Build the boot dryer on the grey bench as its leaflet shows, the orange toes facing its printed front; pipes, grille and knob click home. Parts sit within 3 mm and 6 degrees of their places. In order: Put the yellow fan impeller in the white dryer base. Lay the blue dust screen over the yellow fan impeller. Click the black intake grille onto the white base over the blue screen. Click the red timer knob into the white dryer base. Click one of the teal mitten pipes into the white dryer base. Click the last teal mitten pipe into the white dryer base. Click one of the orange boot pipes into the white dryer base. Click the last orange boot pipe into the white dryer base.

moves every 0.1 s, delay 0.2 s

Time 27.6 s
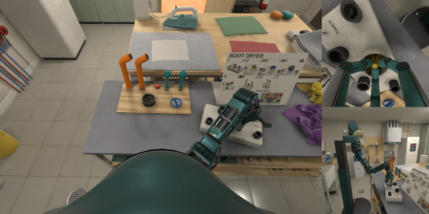C557 R591661331500600500403500478015t500483651i513508650m487507651e534632283

R500495500t500497501i504502501
R500482500i503502502m496502502
R494474505t500496501i504502501m496502501
R479476515i503502501
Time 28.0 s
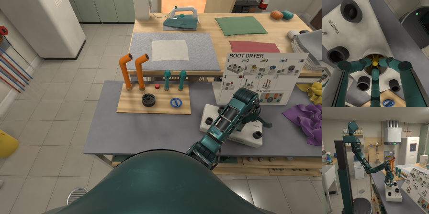C557 R591660331500600500403500478024t500479652i517510651m483510651e535631284

R466484525499501501500
R459493531
R456501532
R455505531
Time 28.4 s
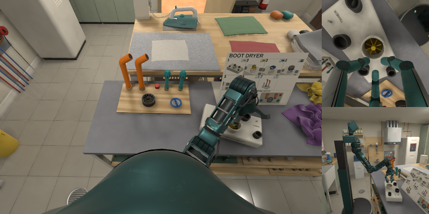C557 R581651339499600500402499479031t500476652i520512652m479512652e530629291

R455506531m499500500
R455506530
R455507529
R454508529500499500500
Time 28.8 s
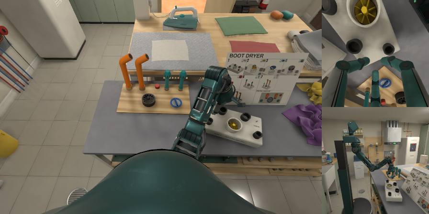C557 R561653353499600500402499479031t500476652i521512652m479512652e520628298

R454508528
R454509527500499500500
R454512526500498500500
R455515525501497500500
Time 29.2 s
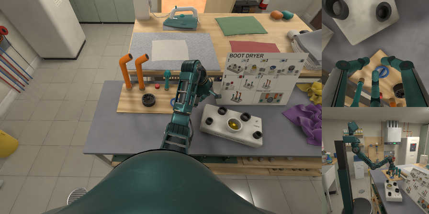C557 R541656365500600499403499478032t500476652i521512652m479512652e510625304

R462519521
R475522514501499500500
R488520506501499500500
R496512501
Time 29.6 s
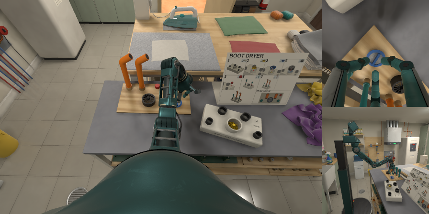C557 R525663374500600499403500475032t500476652i521512652m479512652e504623307

hold
hold
hold
hold
